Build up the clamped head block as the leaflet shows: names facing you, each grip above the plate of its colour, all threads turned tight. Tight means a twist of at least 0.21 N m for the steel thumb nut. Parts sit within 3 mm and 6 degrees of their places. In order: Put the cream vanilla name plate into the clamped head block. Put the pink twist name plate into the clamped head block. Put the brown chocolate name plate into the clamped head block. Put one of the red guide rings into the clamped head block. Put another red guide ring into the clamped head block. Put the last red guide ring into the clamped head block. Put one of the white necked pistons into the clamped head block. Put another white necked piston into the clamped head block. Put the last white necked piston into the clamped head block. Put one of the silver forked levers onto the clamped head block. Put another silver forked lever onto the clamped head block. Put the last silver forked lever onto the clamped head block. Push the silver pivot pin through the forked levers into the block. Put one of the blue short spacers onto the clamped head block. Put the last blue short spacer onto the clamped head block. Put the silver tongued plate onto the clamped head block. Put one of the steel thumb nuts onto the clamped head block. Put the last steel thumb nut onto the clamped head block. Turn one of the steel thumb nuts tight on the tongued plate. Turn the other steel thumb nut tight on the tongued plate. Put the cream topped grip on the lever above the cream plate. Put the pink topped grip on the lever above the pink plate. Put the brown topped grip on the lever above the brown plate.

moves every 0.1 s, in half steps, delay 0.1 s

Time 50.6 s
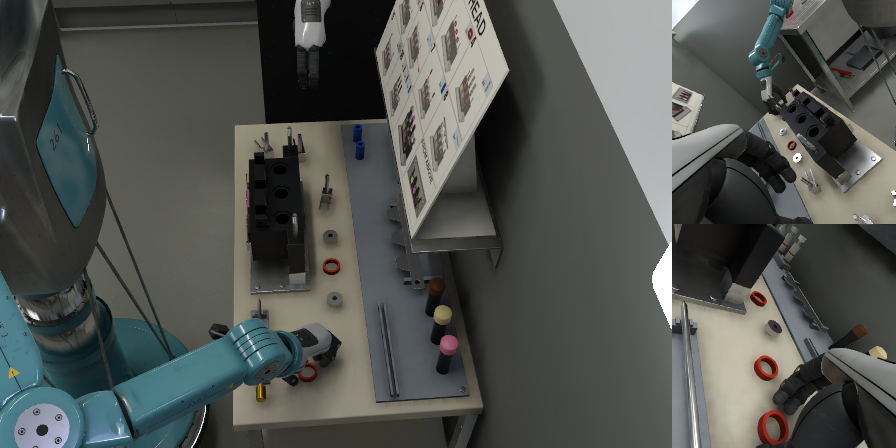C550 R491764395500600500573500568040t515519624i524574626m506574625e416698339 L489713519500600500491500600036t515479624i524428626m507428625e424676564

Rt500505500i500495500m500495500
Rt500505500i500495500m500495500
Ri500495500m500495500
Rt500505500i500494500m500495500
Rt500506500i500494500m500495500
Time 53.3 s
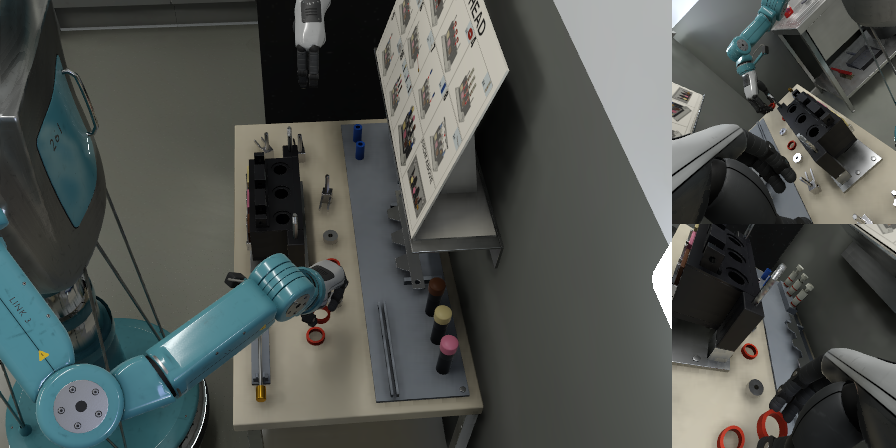C550 R497744413501600499556500583024t515526624i524565625m506565625e430695347 L489713519500600500491500600036t515479624i524428626m507428625e424676564

R525442595498464498500
R513448599498464498500
R498456603498462498500
R478468604501462496500
R462480601501462496500
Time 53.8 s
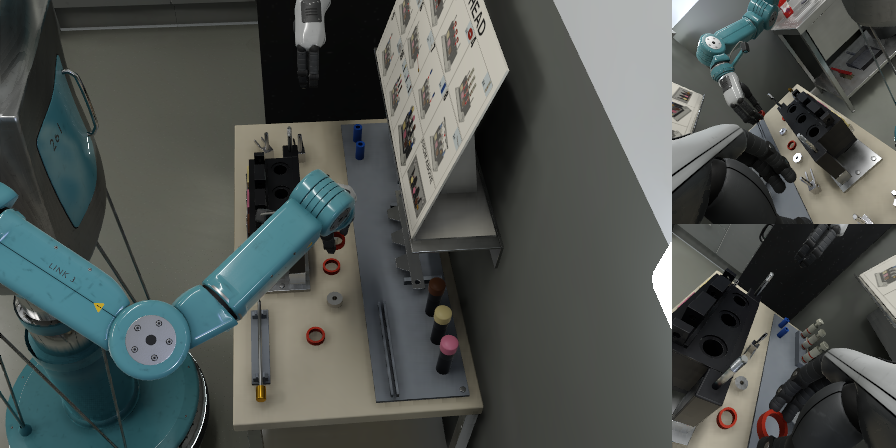C550 R501730439503600498525501597024t515526624i524565625m506565625e446691367 L489713519500600500491500600036t515479624i524428626m507428625e424676564

R448490597500464498500
R440496596500466498500e515496559
R436500595501466496500
R437502593501466496500
R442506586498468498500
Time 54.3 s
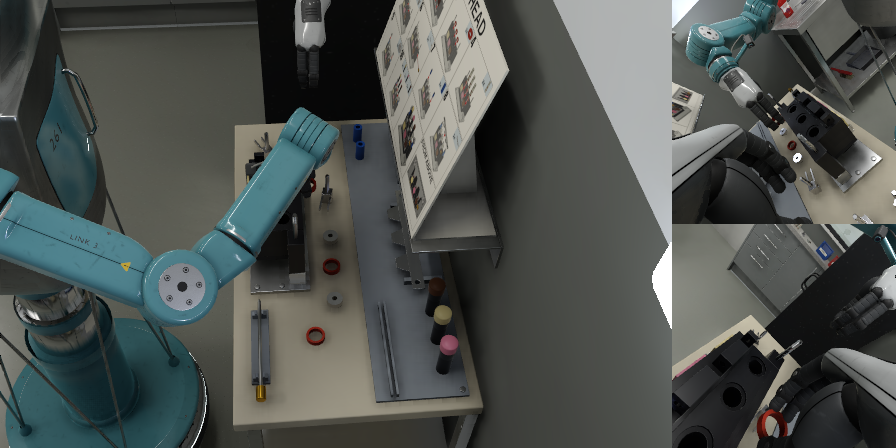C550 R488727466507600500491501600024t515526624i524565625m506565625e451690384 L489713519500600500491500600036t515479624i524428626m507428625e424676564

R450512575500472498500
R469522546500484500500
R490526515500494500500
R500518500
hold
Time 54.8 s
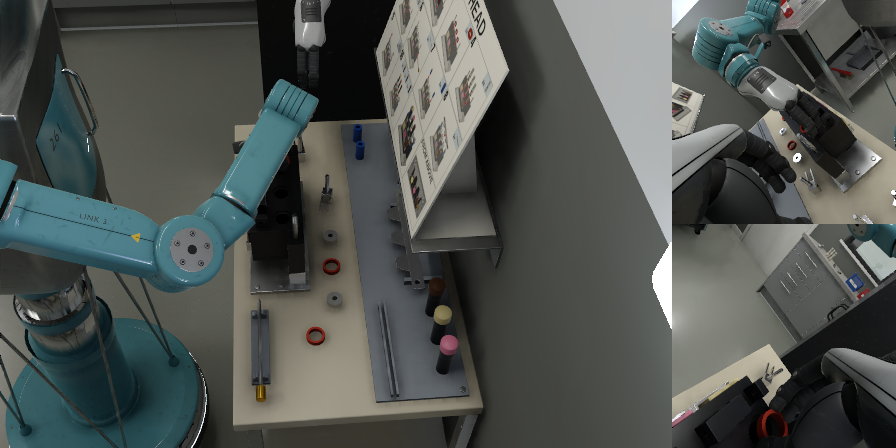C550 R477731481508600500472502596024t515526624i524565625m506565625e451692396 L489713519500600500491500600036t515479624i524428626m507428625e424676564

hold
hold
R498504498
R498508498
R498510498m500495498
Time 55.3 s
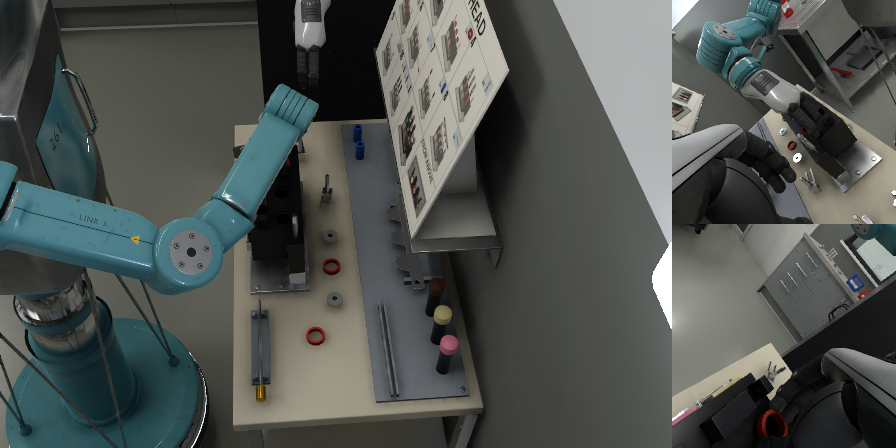C550 R477733481509600501472502596024t515526624i524565625m506565625e450692396 L489713519500600500491500600036t515479624i524428626m507428625e424676564

R500508500
R498504500
R496502499500500502500
R500502500498500510500
R504504501499500518500
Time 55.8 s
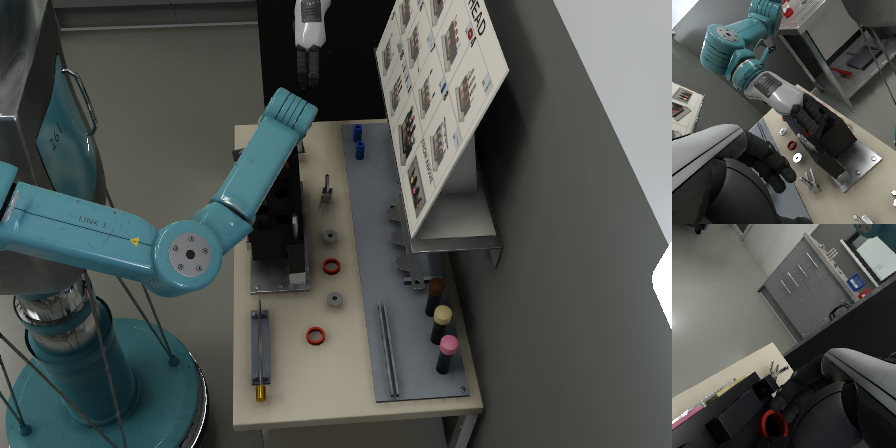C550 R477734481508600501472502596024t515526625i523565625m506565625e450693396 L489713519500600500491500600036t515479624i524428626m507428625e424676564

hold
R500502500499500504500
hold
hold
Rt501505499i500497500m500498499
Rt501500500i500500501m500499500
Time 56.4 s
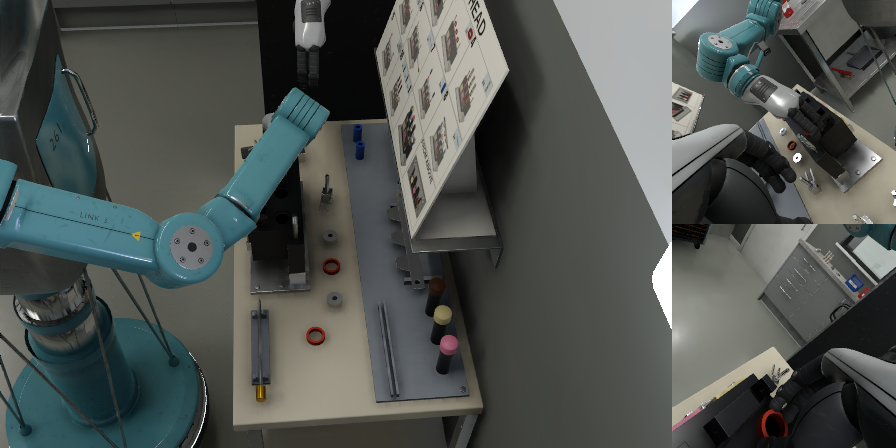C550 R477734481500600500472500596024t515525625i524564625m506565625e450692398 L489713519500600500491500600036t515479624i524428626m507428625e424676564

Rt500499500i500501500m500501500
Rt500498500i500502499m500502500
R500504500t500498500i500503499m500503500
Rt500497500i500503500m500503500
Rt500496500i500505500m500505500
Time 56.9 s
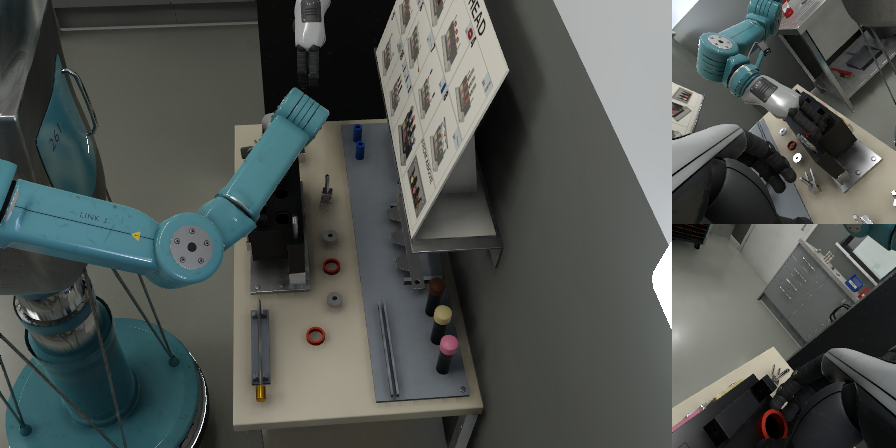C550 R477734481500600500472500596028t515524625i524566625m506567625e450692398 L489713519500600500491500600036t515479624i524428626m507428625e424676564

Rt500496500
Rt500496500i500503500
Rt500496500
R500490498
R501464496t500497500
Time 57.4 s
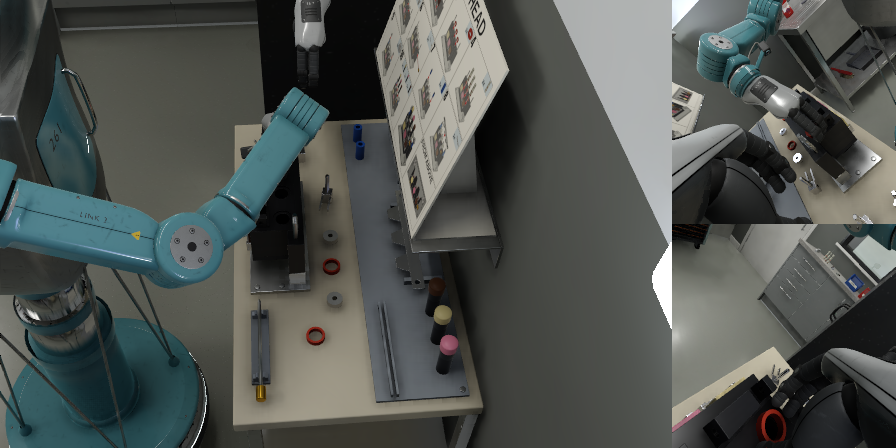C550 R477734481500600500472500596036t515521624i524572625m506572625e450692398 L489713519500600500491500600036t515479624i524428626m507428625e424676564

R490444476500508500500t500501500
R472440445500522500500
R462444419500530500500t500502500
R460448409500534502500
R467458404500534502500
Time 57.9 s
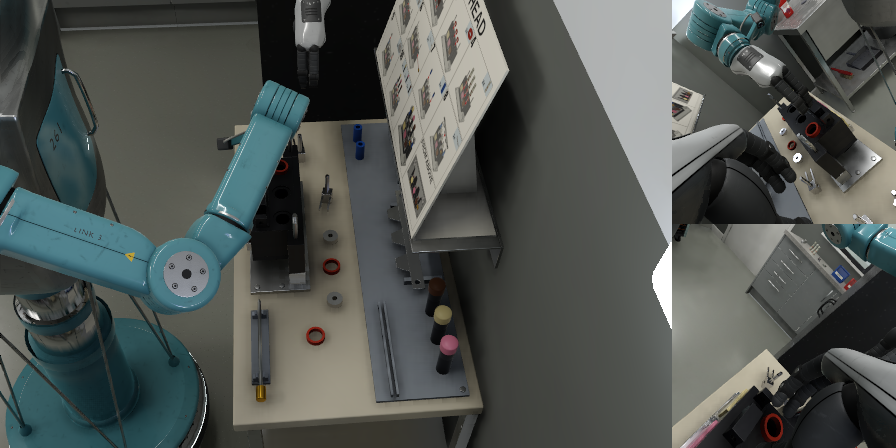C550 R472722470501600500485500599037t515520624i524572625m506572625e450692385 L489713519500600500491500600036t515479624i524428626m507428625e424676564

R478470395500536502500
R491484391500536502500e461490391
R503498389500534502500
R517516393500536502500
R529538403500538502500
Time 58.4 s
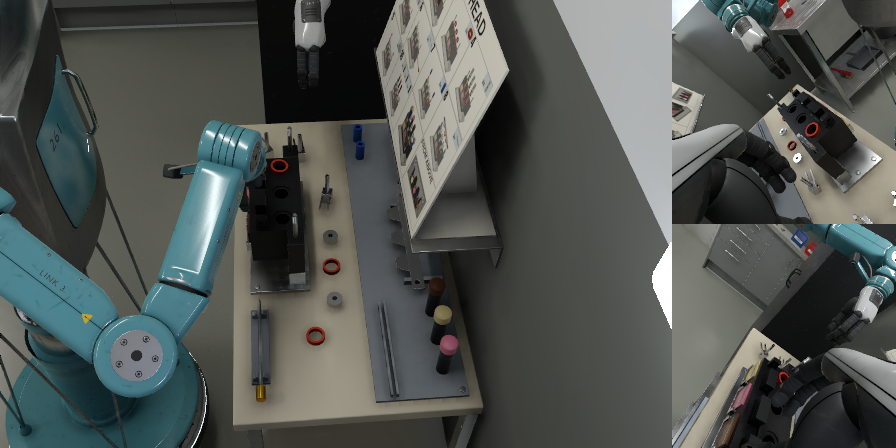C550 R468715443500600500517500598036t515521624i524572625m506572625e441690356 L489713519500600500491500600036t515479624i524428626m507428625e424676564

R541558419500538500500
R550574439500536500500
R554584452498534500500
R556588456498534500500
R555590458500534500500
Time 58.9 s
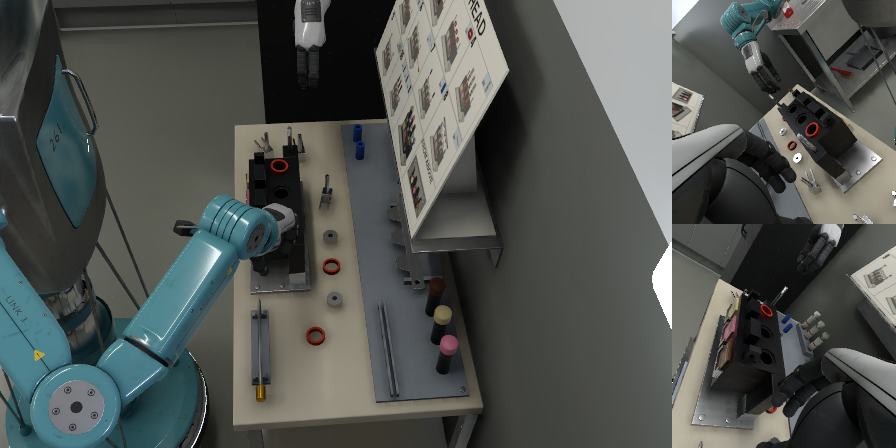C550 R479731423500600500549500587036t515521624i524572625m506572625e428693343 L489713519500600500491500600036t515479624i524428626m507428625e424676564

R557590458500534500500
R552580464498530498500
R541562472498524498500
R525540482500516498500
R511518492
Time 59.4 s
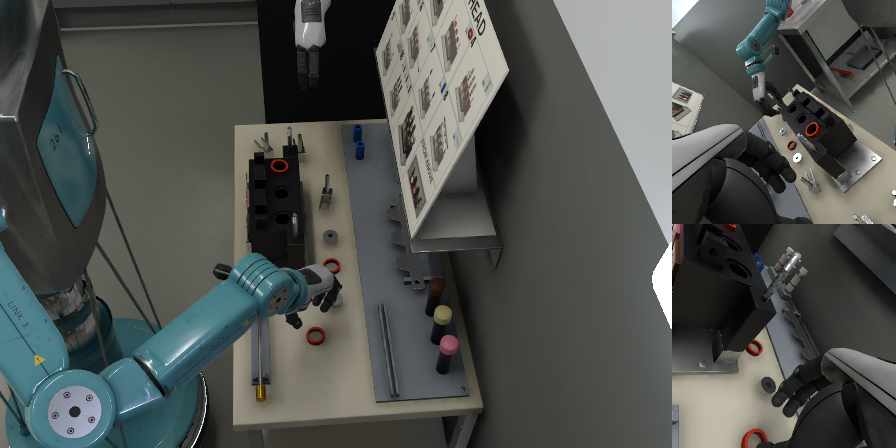C550 R492752412499600500572501570036t515521624i524572625m506572625e424699346 L489713519500600500491500600036t515479624i524428626m507428625e424676564

hold
hold
hold
hold
R500516502t500497500i500504500m500503500
R502530502
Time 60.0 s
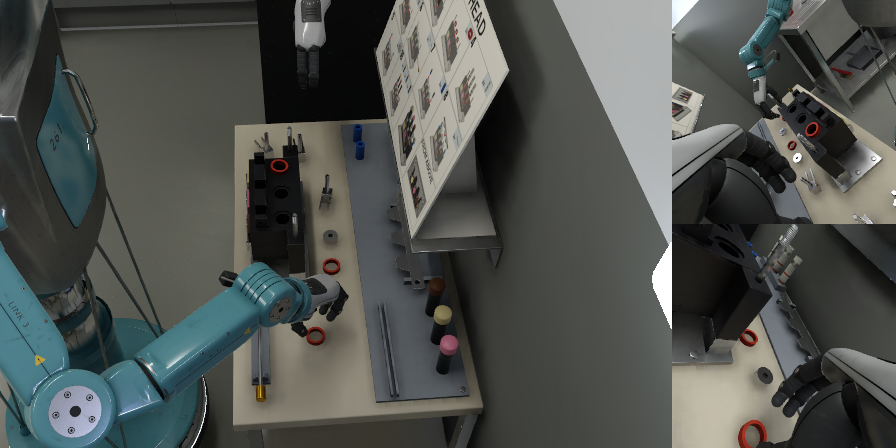C550 R494755411500600500574500568036t515521624i524572625m506572625e424700346 L489713519500600500491500600036t515479624i524428626m507428625e424676564

R502534502t500498500
R500528500
R500526500
R500524500498500500500
R500516500
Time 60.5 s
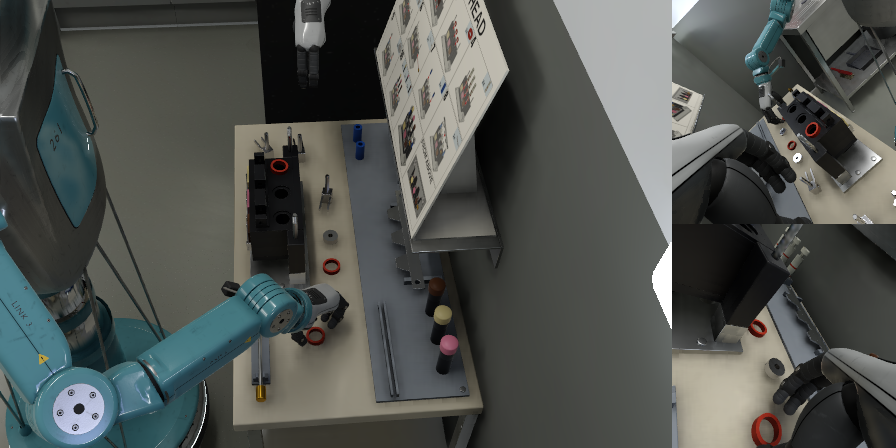C550 R494762412500600500574500568042t515519624i524576625m506575625e423703349 L489713519500600500491500600036t515479624i524428626m507428625e424676564

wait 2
Rt500503500i500498500m500498500
Rt500505500i500496500m500495500
Rt500505500
Rt500504500i500496500m500495500
Rt500504500i500496500m500495500
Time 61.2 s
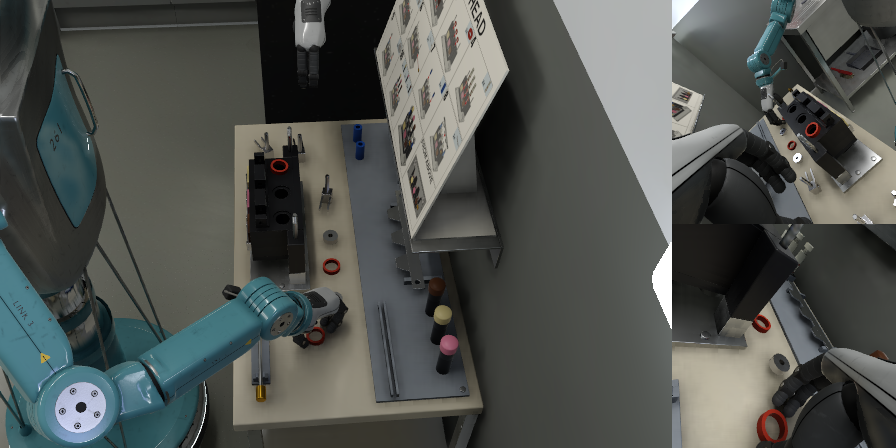C550 R494764412500600499574501568034t515522624i524572625m506571625e423703349 L489713519500600500491500600036t515479624i524428626m507428625e424676564

Ri500496500
Rt500503500i500496500m500495500
R500500500t500501500i500496500m500498500
Rt500499500i500496500m500501500
Ri500496500m500501500
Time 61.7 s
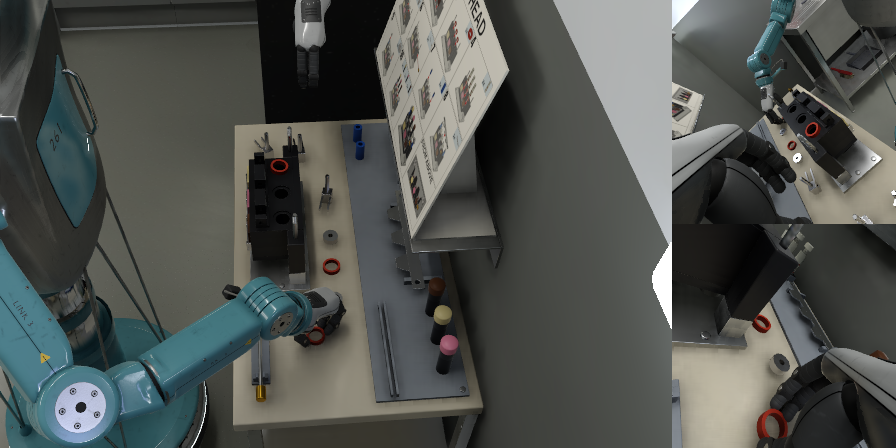C550 R494764412500600499574501568027t515525624i524567625m506566626e423703349 L489713519500600500491500600036t515479624i524428626m507428625e424676564

Rt500503499i499500500m500498499
Rt501509499i499499500m500495499
Rt501508499m500496499
R500492500t500506499
R500484500t500506499i500498499
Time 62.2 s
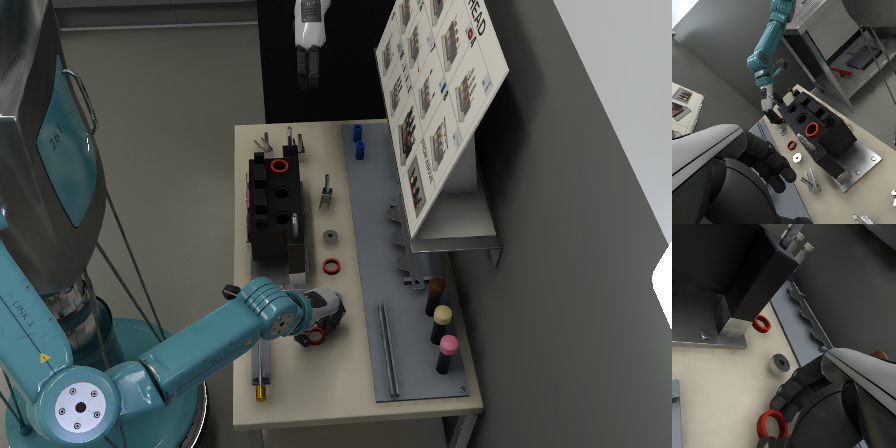C550 R494764412500600499574501568025t516526624i523566626m506566625e423703349 L489713519500600500491500600036t515479624i524428626m507428625e424676564

R500476500t500507499i500497499m500496499
R500470500
R500468500
R500470500t500507498
R502482500
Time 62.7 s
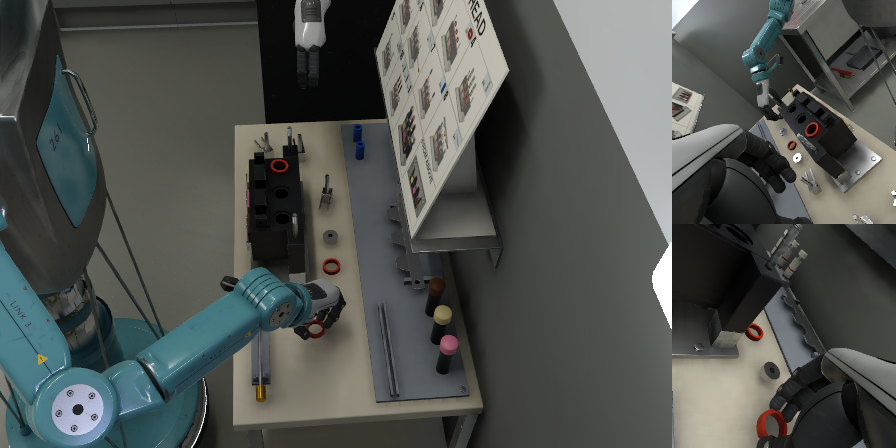C550 R494758412500600499574501568025t516526625i524566625m506566625e423701347 L489713519500600500491500600036t515479624i524428626m507428625e424676564

hold
hold
Rt500508498i500497499
R500498502500498500500m500495498
R505484517500492500500
